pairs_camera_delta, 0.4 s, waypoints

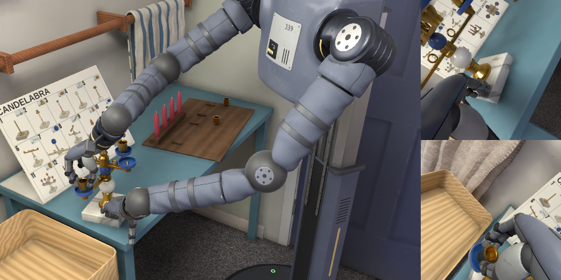R -335 111 1209, -3 87 49, -96 -16 23, 18, tips 14 30 124, 25 62 125, 6 64 126, -10 43 56, -22 42 51. L -242 243 1284, -19 80 57, 48 58 -66, 96, tips 15 12 123, 21 -106 124, 4 -106 125, -13 -107 122, -28 -104 102. Base. Camera 882, 3 -87 -49

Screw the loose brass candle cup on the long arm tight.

R: position x=+0 y=-2 z=+0 rotation rx=-0.1 ry=+0.4 rz=+0.0 grip=+8 thumb thumb_x=+0 thumb_y=-5 thumb_z=+0 index index_x=+0 index_y=+5 index_z=+0 middle middle_x=+0 middle_y=+4 middle_z=+1 ring ring_x=+0 ring_y=-1 ring_z=+0 little little_x=+1 little_y=-1 little_z=+0 | L: position x=+1 y=+3 z=+1 rotation rx=-0.5 ry=+0.2 rz=-0.5 grip=-1 thumb thumb_x=+0 thumb_y=+0 thumb_z=+0 index index_x=+0 index_y=+1 index_z=+0 middle middle_x=-1 middle_y=+0 middle_z=+0 | base forward=+0 left=+0 turn_left=+0.0
